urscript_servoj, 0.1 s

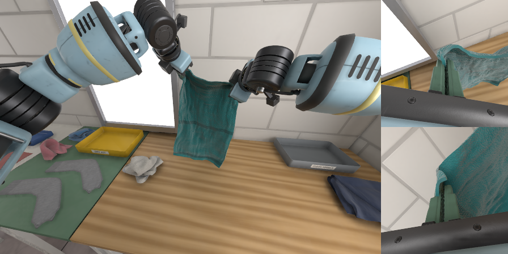R joints 134 27 -95 94 -128 64 9, 663 -84 1274, 90 12 -42, -43 41 -81, 3. L joints 129 24 -76 80 62 -80 19, 664 118 1320, 80 -7 -59, -38 -82 -42, 3. Torso joints 462. Base. Head 8 32. Camera 167 13 1402, 84 12 -53, 14 -99 0
servoj([2.3331, 0.4733, -1.6660, 1.6339, -2.2359, 1.1162, 0.1587]) # right
rq_move(248) # right
servoj([2.2488, 0.4262, -1.3288, 1.4039, 1.0893, -1.4008, 0.3344]) # left
rq_move(249) # left
set_torso([0.462])
set_base([0.000, 0.000, 0.0000])
set_head([0.1406, 0.5588])

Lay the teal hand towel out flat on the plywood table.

servoj([2.3551, 0.4666, -1.6748, 1.6058, -2.2137, 1.1183, 0.0816]) # right
rq_move(253) # right
servoj([2.2443, 0.4334, -1.3616, 1.4306, 1.0521, -1.3697, 0.2208]) # left
rq_move(255) # left
set_head([0.1424, 0.5592])
